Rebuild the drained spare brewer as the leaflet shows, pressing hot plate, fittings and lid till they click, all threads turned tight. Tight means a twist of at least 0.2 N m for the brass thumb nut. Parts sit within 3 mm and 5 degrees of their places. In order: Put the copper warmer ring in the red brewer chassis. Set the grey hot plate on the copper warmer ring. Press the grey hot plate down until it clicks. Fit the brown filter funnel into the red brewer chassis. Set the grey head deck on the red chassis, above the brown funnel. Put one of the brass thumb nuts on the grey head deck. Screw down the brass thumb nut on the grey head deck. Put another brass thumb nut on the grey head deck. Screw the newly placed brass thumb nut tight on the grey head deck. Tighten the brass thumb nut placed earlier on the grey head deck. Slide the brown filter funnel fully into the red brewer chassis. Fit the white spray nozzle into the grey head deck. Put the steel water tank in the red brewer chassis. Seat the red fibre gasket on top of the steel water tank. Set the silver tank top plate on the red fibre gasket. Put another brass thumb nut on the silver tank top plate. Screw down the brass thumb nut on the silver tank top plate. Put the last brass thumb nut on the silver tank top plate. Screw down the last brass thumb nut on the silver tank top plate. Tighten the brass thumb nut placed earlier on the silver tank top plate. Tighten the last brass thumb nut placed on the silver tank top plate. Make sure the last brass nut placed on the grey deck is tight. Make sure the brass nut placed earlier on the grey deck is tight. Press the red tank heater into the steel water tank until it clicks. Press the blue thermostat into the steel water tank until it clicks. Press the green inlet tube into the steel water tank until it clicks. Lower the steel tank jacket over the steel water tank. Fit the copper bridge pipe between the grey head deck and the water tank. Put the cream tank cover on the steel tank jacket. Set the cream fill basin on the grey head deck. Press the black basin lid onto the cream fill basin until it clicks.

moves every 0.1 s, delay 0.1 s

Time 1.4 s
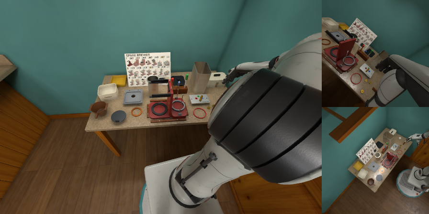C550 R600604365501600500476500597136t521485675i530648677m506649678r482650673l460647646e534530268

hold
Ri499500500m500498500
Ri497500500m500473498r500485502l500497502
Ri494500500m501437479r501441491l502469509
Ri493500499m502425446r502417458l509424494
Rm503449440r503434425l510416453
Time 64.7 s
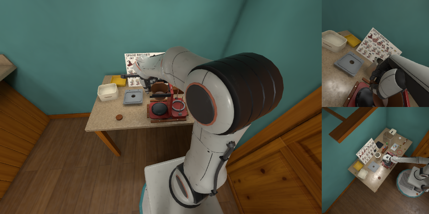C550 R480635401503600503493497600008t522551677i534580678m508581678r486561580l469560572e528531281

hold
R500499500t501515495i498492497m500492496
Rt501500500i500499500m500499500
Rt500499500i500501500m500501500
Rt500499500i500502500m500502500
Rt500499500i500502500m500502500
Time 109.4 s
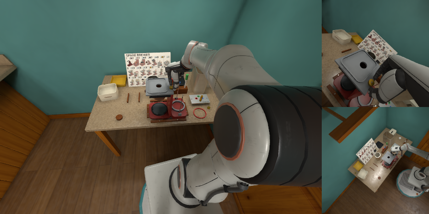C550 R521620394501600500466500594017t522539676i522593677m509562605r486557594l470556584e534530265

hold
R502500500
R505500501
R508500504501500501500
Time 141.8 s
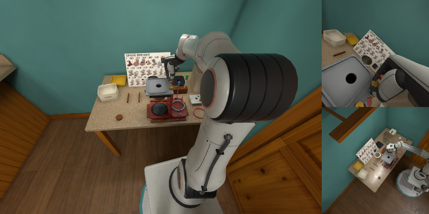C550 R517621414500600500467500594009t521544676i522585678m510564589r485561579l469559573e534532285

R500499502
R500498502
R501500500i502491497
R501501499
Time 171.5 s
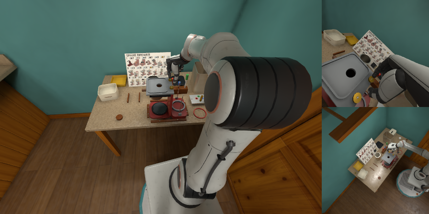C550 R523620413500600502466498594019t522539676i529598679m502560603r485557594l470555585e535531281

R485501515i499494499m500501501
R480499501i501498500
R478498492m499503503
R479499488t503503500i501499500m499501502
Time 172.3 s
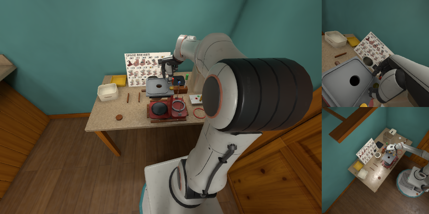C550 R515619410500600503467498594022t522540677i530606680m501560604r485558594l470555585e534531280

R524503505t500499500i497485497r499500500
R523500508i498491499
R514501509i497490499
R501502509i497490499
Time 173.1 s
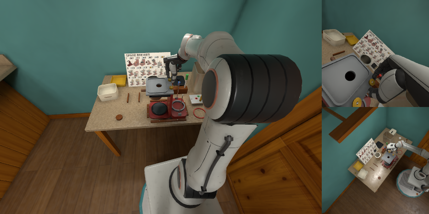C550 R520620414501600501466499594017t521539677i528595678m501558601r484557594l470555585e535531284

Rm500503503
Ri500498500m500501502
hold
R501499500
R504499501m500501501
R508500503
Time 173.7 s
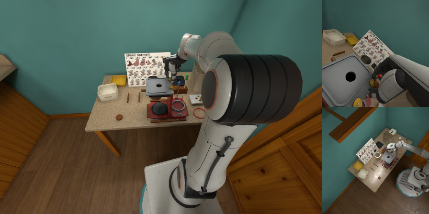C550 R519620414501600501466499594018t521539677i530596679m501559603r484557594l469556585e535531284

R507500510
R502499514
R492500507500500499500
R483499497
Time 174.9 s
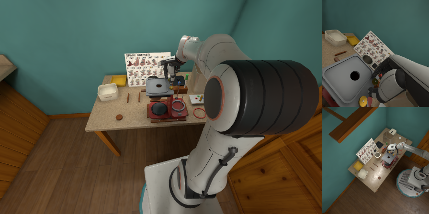C550 R519620409501600502467499594019t522539677i529599679m501559603r484557594l469555585e534531279

R514501509i498490498
R500503509i497491499
R489501506
R486500501i498494499m500503503
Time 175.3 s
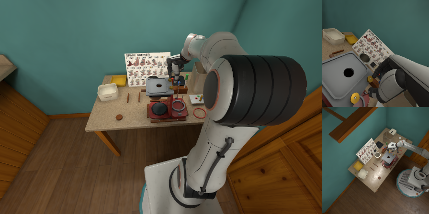C550 R523620413501600501466499594017t521539677i528596678m501559602r484557594l469555585e535531283

R491499498i500497500m500501502
Ri501498500m499503504
Ri501498500m499501502
Rm500503503
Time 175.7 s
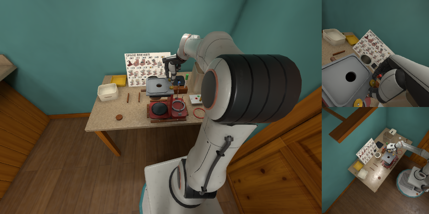C550 R519620414502600501466500594017t521539677i529596679m501559602r484557594l469555585e535531284

Ri500498499m500501502
Rm500503503
R500498499m500501502
R500496499i499498500
R500493499m501501501
R500489499r499499499
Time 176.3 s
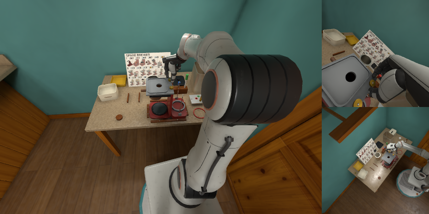C550 R519620414501600501466499594018t521539677i530597678m500559603r484558595l469556585e535531283

R500486499
R500488500
R501491500
R501496499l501500500
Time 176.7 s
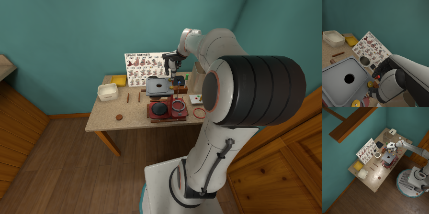C550 R519615414501600501466499594018t521539677i530597679m501560603r484557594l469555585e535531282

hold
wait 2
Rt500498500i501499500m499501502r499500500
Rt500487502i500511502m501501502
Rt500468503i499530503
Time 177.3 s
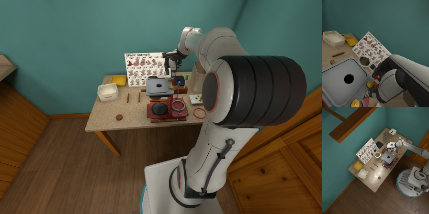C550 R519614414501600501466499594018t521539677i530597679m501560603r483557594l469555585e535531282

Rt501458500i498543499m501501501
Rt500462496i498535495m500501501
Rt500477496i498519495m501501501
Ri496507497m502501501
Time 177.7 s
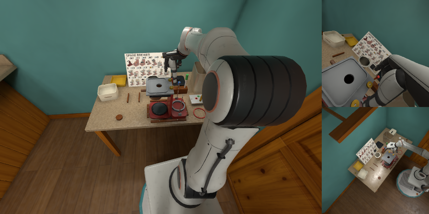C550 R519614414501600501466499594085t521495678i529641679m502561604r483557594l469555585e535531282

Ri496502499m503501501
Rt500499500i497501500
Ri498500500m502500500
hold
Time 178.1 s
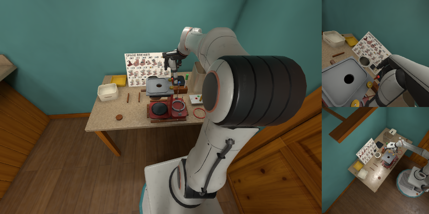C550 R519614414501600501466499594100t521485675i524649676m505562606r483557594l469555585e535531282

Ri499500500m501500500
Rm501500500
R500498499t500507502i499488502m502500500r501500500
R500495499t500513502i499488502
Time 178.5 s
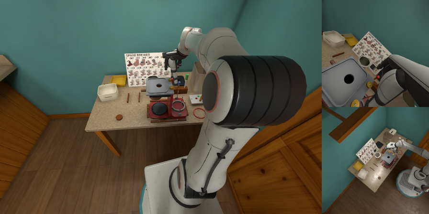C550 R519614414501600501466499594100t521484675i523649676m507562606r483557594l469555585e535531282

R500492500500498500500t500514501i499490500
R500492500500496501500i499491500
R501497500500494501500i499488500
R501505499500492501500i500487500
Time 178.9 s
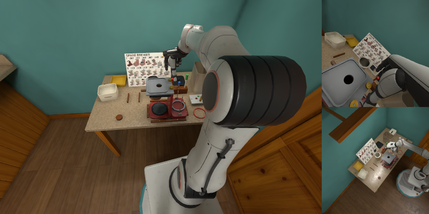C550 R519612414501600501464499593077t521499679i522633678m508562606r484557594l469555585e535531282

R501512499499493501500t500502498i500489500
R501517500499494501500t500509500i500488498
R500517500500496501500t500512500i500488491
R500514499t500511500i501488484
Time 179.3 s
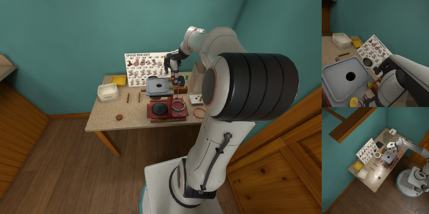C550 R519616414500600500454500589063t521504677i521616678m508562606r484557594l469555585e535532286

R500509499500499500500t500510500i502489482
Rt500509497i502490489
R500500499t500510491i501497496
Rt501511482i500497499
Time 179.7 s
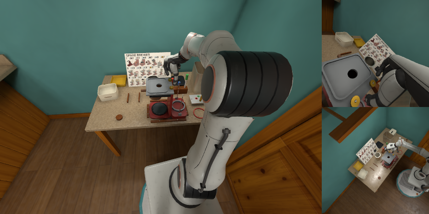C550 R519621414500600500452500588040t522519676i524599657m508562606r484557594l469555585e535532288

Rt501510481m501500500
Rt502510488
Rt499499503i500497499m500500499r500501499l501500499
Rt499496504i500499500m499500500l501500500
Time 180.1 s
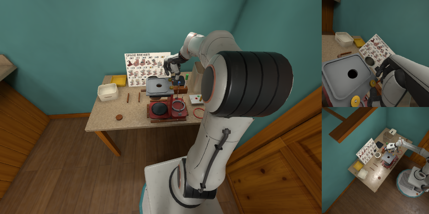C550 R519621414500600500452500588025t523533655i524596657m509562606r484557594l469555585e535532287

Rt500501497m500500501
Ri500501500m500500501
Rt501504496
R501501499
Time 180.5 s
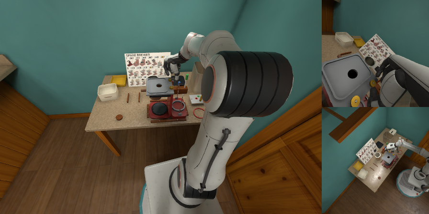C550 R519621414500600500452500588023t523535655i524596656m509562606r484557594l469555585e535532287

R501505500t501503500r499500500
R502510500
R502512500501500499500
R502511500
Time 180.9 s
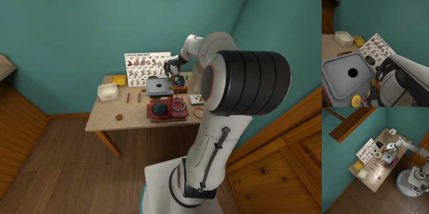C550 R520624414500600500452500588020t524537654i524596656m509562606r484557594l469555585e536532288

R501506499
hold
R501499499
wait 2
R500500500
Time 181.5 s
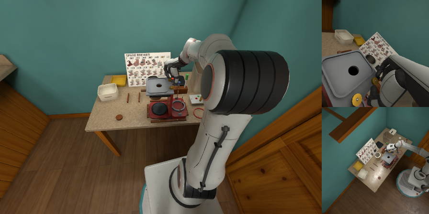C550 R520627414501600501452500588020t524538654i524596656m509562606r484557594l469555585e536532289

R500502500
R500503499
R500503499499500500500
R500502499
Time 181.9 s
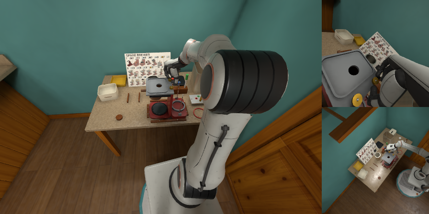C550 R520628415501600501452500588020t524538654i524596656m509562606r484557594l469555585e536533289

R500503499
R500499499
hold
hold
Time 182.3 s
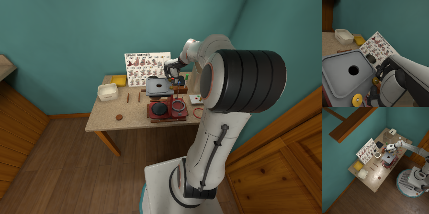C550 R520628415501600500452500588020t524538654i524596656m509562606r484557594l469555585e536533290

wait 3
Rt500504500i500496500r501500500
hold
Ri500495500
Rt500502500i500496500
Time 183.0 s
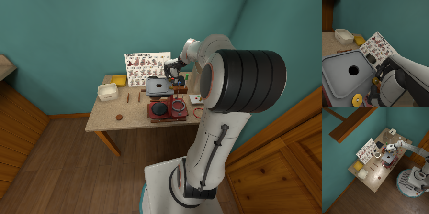C550 R520628415501600500452500588015t524541655i524593656m509561606r485557594l469555585e536533290

Rt500502500i500496500
Rt500502500i500495500r499500500
Rt500503500
Rt500503500i501495500
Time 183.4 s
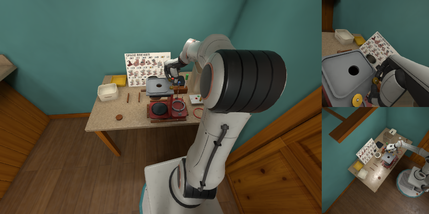C550 R520628415501600500452500588010t525543655i525588656m509561606r484557594l469555585e536533290

Rt500503500i500501500
Rt500501499i500498499m500500499
Rt501506497i501492497m500500496r501501496l501501497
Rt501511495i502487494m500499495r501500496l502501496
Rt501513495i502486494m500500495r501500496l502501496
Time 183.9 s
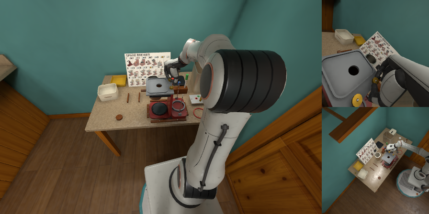C550 R520628415501600500452500588008t525546654i525587656m509561604r484557593l469556584e536533290

R501499498t501514495i502486494m500500495r500501496l501501496
Rm500500496r501501496
Ri503486494m500500496r500501496l500501497
Rm500500496r500501496l500501497
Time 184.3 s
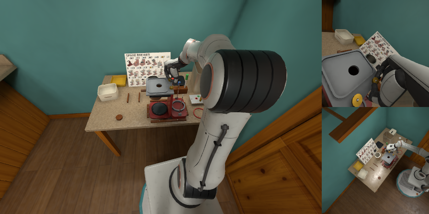C550 R520628415501600500452500588006t525547654i525586656m509561597r486558587l470557578e536533290

R501499499501502500500m500500496r500501496l500501497
R500499499501505500500m500501496r500501496l500501497
R500499498500506500500
R501499498500507500500m500502498r500501497l500501498
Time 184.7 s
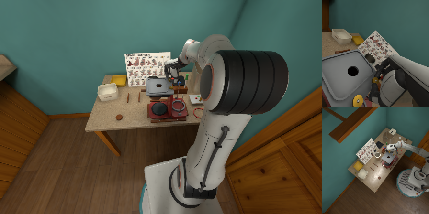C550 R520628415500600500457500590006t524547654i526586656m509562591r486559582l469559574e535532289

R501500498500508499500
R501499498500508499500m500501498r499502498
R501499498500507500500
R501500498500507500500
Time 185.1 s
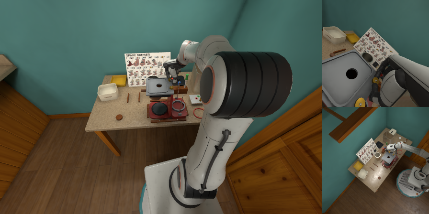C550 R520628414501600500467500594007t523547654i526586656m509564589r486561579l468560572e535532287

R501500498500508499500
R501499498500508499500
R501500498500507500500
R501500498500507500500t505513494
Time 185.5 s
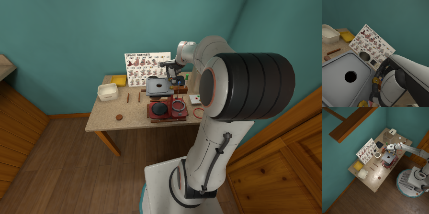C550 R520628414501600500478500598006t522547654i526586656m509564589r485561579l468560572e534532285

R502500498500508500500
R502500498500508499500
R501500498500508499500
R501500498500508500500
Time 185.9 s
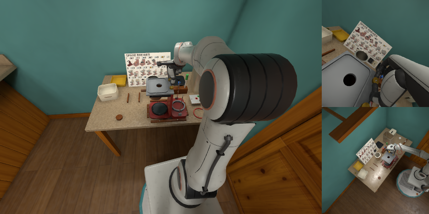C550 R520628414501600500489500599006t523547654i526586656m509564589r485561579l468560572e534532284

R501500498500508500500
R501500498500508499500
R501500498500507499500
R501500498500505500500
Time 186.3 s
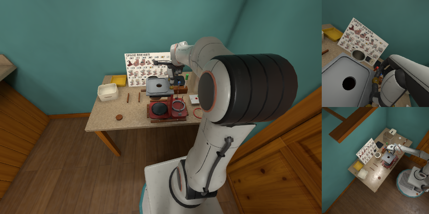C550 R520628414501600500500500600006t523547654i526586656m509564589r485561579l468560572e533531284

R501500498500504500500
R502500498500503500500t506513495
R502500498500503500500
R502499498500503499500
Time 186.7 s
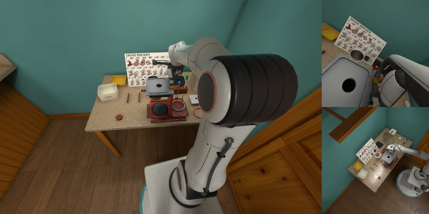C550 R520628414500600500505500600006t523547654i527586656m509564589r485561579l468560572e533531283

R501500498500503499500
R501499499500499500500
R500499499500498501500
hold
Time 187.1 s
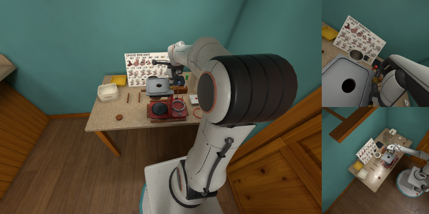C550 R520628414501600500505500600007t524547654i526586656m509564589r485561579l468560572e533531283

hold
hold
Rt505516493i502484492m500500501
Rt506521490i503479489
Rt506522489i504478488
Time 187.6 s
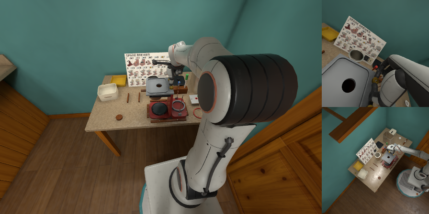C550 R520628414500600500505500600006t525547654i526586656m509564589r485561579l468560572e533531283

Rt506523489i504477488
Ri498476486
Ri495476486
Ri504477488m500500499
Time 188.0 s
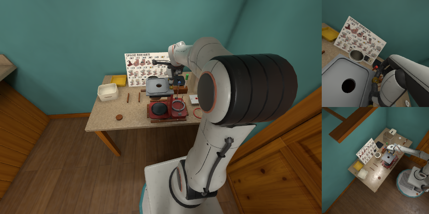C550 R520628414500600500505500600006t525548654i525586656m509564589r485561579l468560572e533531283

R502499499500501500500
R502499498500504500500
R501499498500508500500
R501499498500509500500
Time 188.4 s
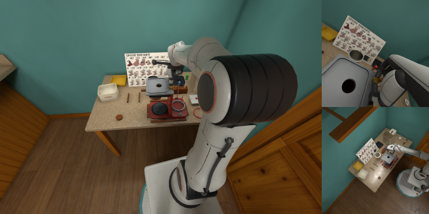C550 R520628414500600500509500600006t525548654i525586656m509564589r485561579l468560572e533531283

R501499498500509500500
R501499498500509499500
R501499498500509499500
R501499498500509500500
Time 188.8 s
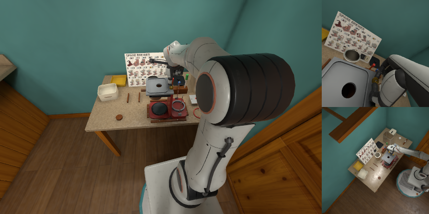C550 R520628414500600500521500598006t524548654i525586656m509564589r485561579l468560572e532531283

R501499498500509500500
hold
R501499498500503499500
hold
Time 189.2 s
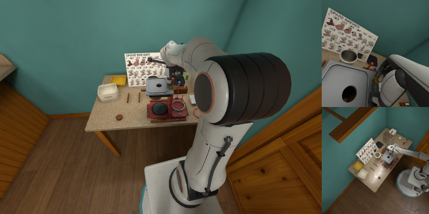C550 R520628414500600500529500596006t524548654i525586656m509564589r485561579l468560572e532532284

hold
R501499499500500500500
hold
hold
